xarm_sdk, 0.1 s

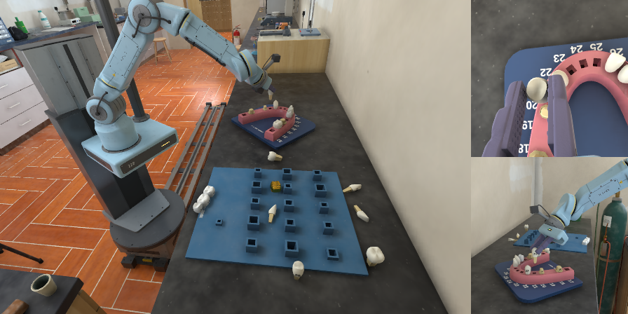R 572 418 133, 15 75 -64, 98 -19 0, 20. Camera 1017 -368 491, -51 61 -61, 79 61 -6
arm.set_servo_cartesian([572.3, 417.9, 132.5, -179.8, -50.1, 78.7])
arm.set_gripper_position(238)

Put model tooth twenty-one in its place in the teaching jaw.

arm.set_servo_cartesian([572.2, 417.9, 127.5, -180.6, -50.1, 78.8])
arm.set_gripper_position(4)
